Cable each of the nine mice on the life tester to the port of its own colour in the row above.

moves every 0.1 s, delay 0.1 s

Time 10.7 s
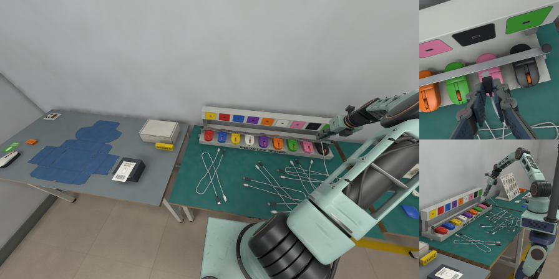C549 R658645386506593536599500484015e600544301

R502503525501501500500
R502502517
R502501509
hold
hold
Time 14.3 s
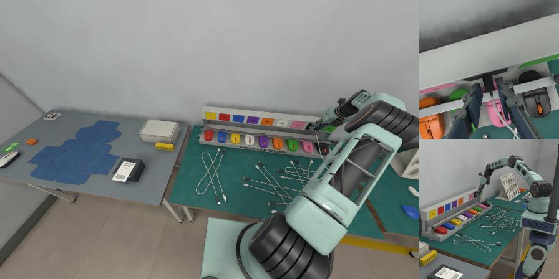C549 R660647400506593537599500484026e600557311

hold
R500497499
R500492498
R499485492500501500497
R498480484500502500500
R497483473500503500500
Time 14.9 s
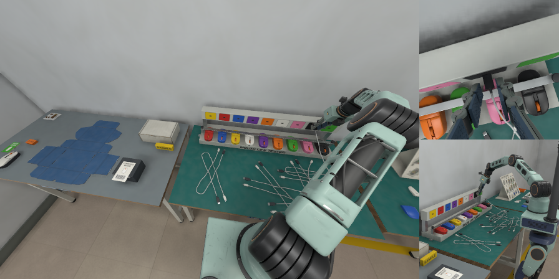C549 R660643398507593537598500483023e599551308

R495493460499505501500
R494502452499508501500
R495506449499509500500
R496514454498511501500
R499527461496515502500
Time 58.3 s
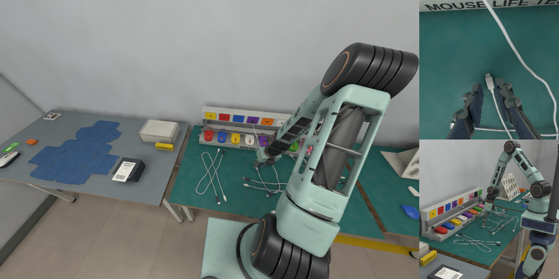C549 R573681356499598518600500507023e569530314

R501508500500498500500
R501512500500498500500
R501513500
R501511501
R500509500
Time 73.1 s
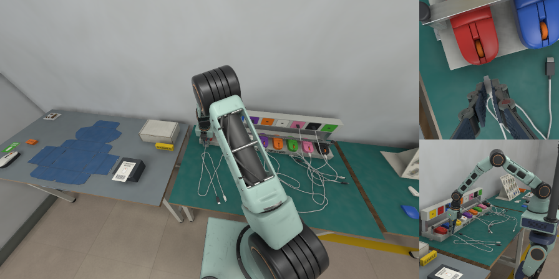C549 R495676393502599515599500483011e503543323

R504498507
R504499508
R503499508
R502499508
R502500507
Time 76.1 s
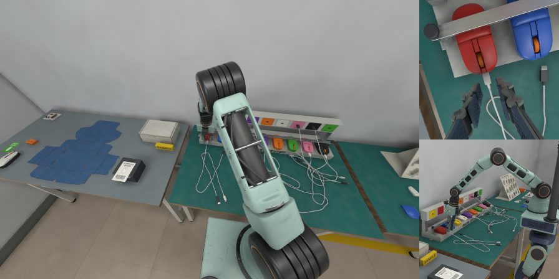C549 R497666393502599515598501482027e506538321

R510490460499506499500
R526498468500509499500
R541503483501512500500
R548508501501512500500
R546512512500510499500
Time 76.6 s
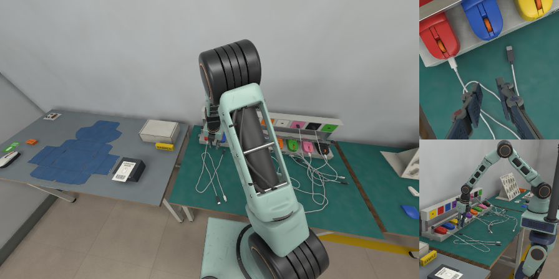C549 R513666383505599516594501466027e510529316

R535518513500508499500
R523521509500506500500
R511519505501504500500
R504515502
R500508499
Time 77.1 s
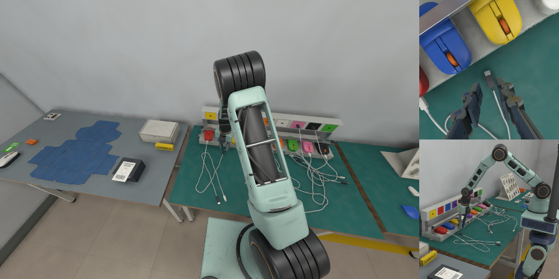C549 R524676387507598516590501456027e515536324

hold
hold
R499500500
hold
hold
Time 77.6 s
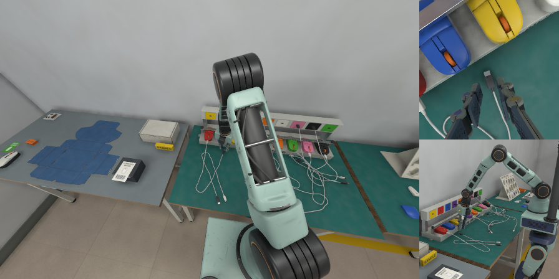C549 R524676387507598516590501457027e514537324

R500504500500499500500
R500509500500498500500
R500515500500496500500
R500518500500495500500
R501517500500496500500
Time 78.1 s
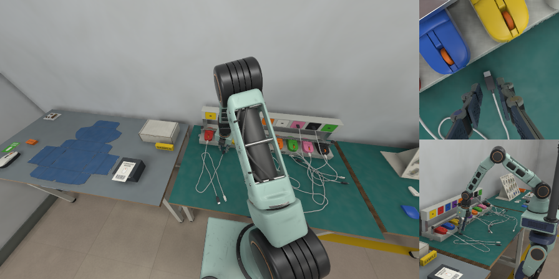C549 R524682387507598516592500461027e516540327

R500514500500498500500
R500511501500499500500
R500509500
R500505500
hold
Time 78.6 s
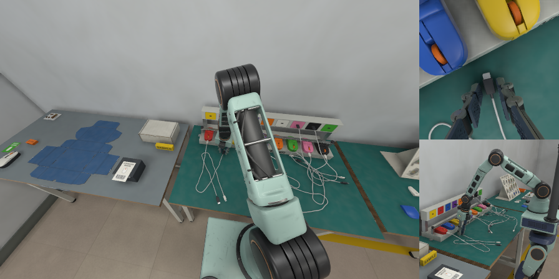C549 R524687387506598516593500463027e516544329

R500505500500500500490
R500505500500500500490
R500505500500500500490
R500505500500500500477
hold
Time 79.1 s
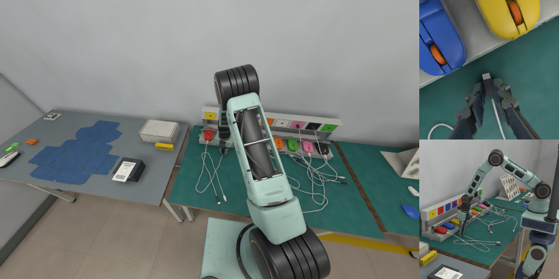C549 R524687387507598516593500463016e515544329

hold
hold
hold
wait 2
R500498500
R500490500
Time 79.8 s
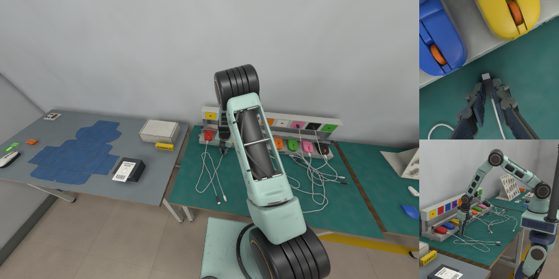C549 R524687387507598516593500463015e516544329

R500476500
R499463499500499500500
R496454499500496501500
R495448499499494501500
R494445503498493500500
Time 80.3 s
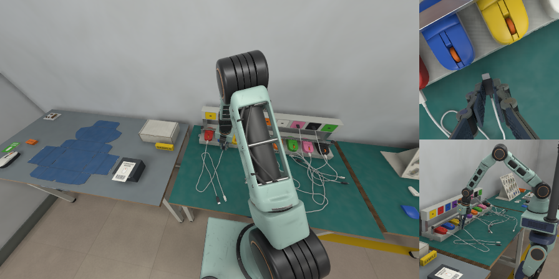C549 R523669386505598517594501467015e518529319

R494447510498492500500
R495458528498492500500
R497471543499493500500
R500487546500495500500
R502494542501496500500
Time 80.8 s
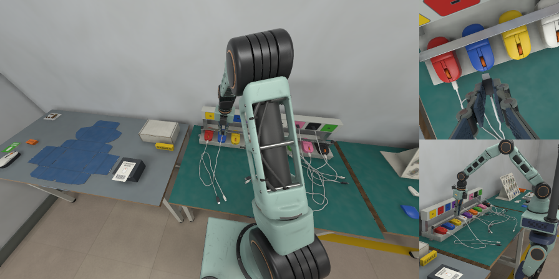C549 R521647399503599514598500480015e521528318

R503499537
R503503532501499500500
R503504524
R503503516500499501500
R502501508
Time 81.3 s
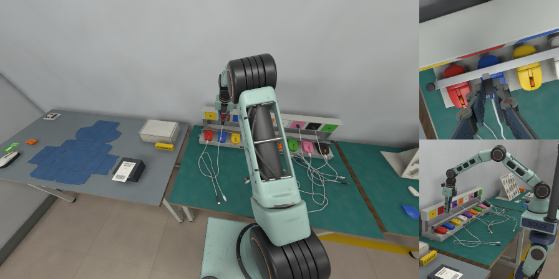C549 R523647416503599514599500483015e523539328

R501500503501500500500
hold
hold
hold
R502500504
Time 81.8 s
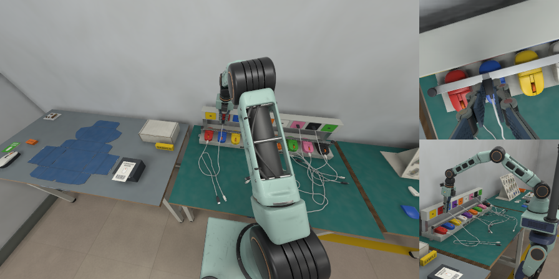C549 R523647418503599515599500483015e523540328

R503499507
R503499508
R502499509
R502500508
R502500507
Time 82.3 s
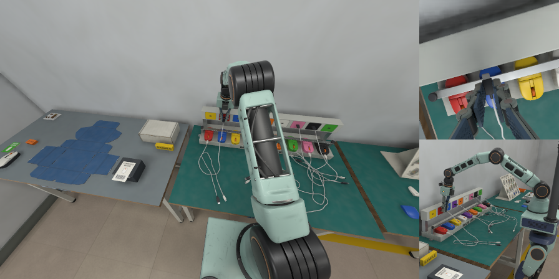C549 R524646422503599515599500483015e524543331

R501500508
R501499508501500500500
R501500510
R502500512502500500500
R502500513503500500500
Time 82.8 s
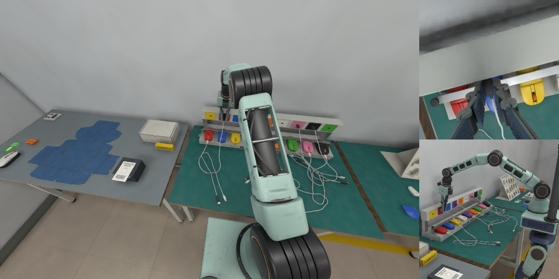C549 R525646426503599515599500483015e525547333

R502500512
R502500512
hold
R502500508
R501500505502500500500
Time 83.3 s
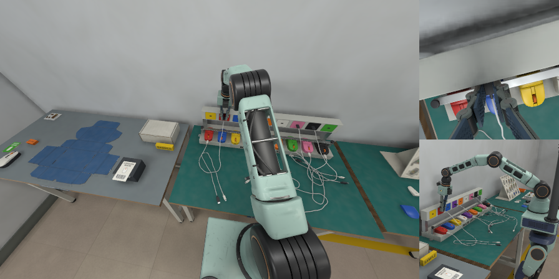C549 R525646426502599514599500484015e525547334

R500500501
R500500498501501500500
R500500497500501500500
hold
hold
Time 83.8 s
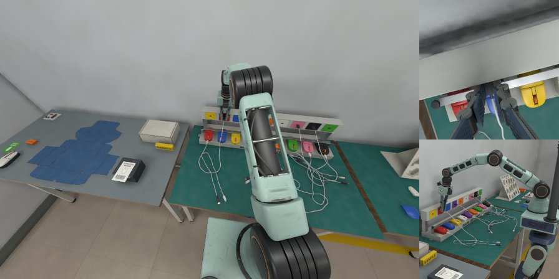C549 R525646425502599516599500483015e525545332

R500500498499500500511
hold
R500500499
hold
R500497499
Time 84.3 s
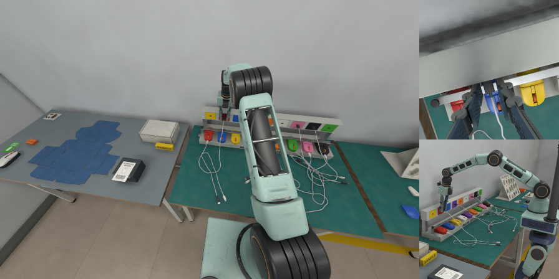C549 R525646424502599515599500483026e525546332

R500491498
R499485493500502500497
R499481485500505500500
R499484475500512499500e488475480
R499493464499520499500e482474476
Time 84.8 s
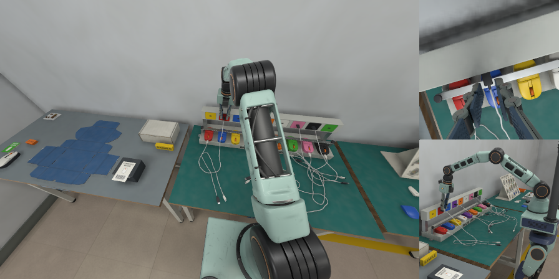C549 R524640420503599515598500478023e522537326

R498501456499526500500
R499503453500529500500
R500504452499530500500
R499506451499530500500
R499509452499530499500
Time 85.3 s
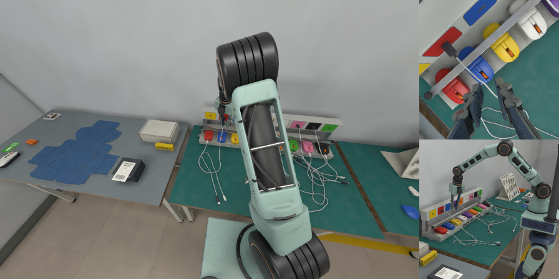C549 R524640396509599512574501433023e513524311

R499511452499531499500
R499515452499531499500
R499518451499532499500
R499520453499532499500
R499522453499532500500
